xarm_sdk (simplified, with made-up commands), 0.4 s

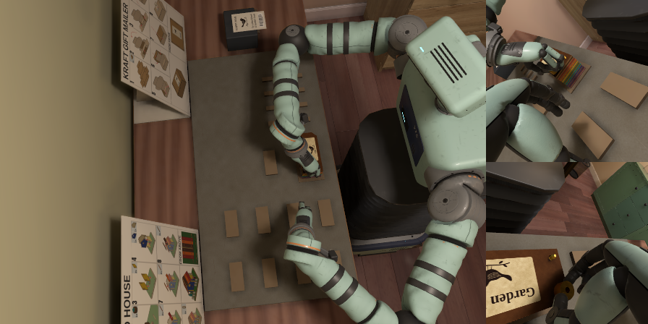R 385 27 71, 6 -9 -99, -61 79 -11, 5, tips 15 26 90, 15 52 92, 5 36 58. L 424 202 114, 0 0 -100, 20 98 0, 71, tips 13 2 104, 18 -81 105, 3 -81 105. Base. Camera 561 431 1248, 1 -36 -93, -99 11 -5
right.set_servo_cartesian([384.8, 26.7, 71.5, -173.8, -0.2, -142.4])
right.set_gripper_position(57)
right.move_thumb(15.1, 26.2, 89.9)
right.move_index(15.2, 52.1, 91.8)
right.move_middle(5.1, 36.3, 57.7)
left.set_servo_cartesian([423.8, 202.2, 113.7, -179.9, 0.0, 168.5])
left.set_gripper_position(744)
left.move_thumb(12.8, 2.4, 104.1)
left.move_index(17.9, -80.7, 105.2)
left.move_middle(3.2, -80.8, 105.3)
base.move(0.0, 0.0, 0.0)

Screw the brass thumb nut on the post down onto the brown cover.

right.set_servo_cartesian([384.7, 25.0, 71.0, -173.8, -0.1, -191.5])
right.set_gripper_position(0)
right.move_thumb(15.7, 31.6, 87.8)
right.move_index(16.2, 45.9, 89.3)
right.move_middle(5.1, 36.3, 54.2)
left.set_servo_cartesian([424.0, 202.6, 113.6, -179.9, 0.0, 168.5])
left.set_gripper_position(749)
left.move_thumb(13.0, 2.8, 104.1)
left.move_index(17.8, -80.9, 105.1)
left.move_middle(3.3, -81.3, 105.3)
base.move(0.1, 0.1, 0.0)
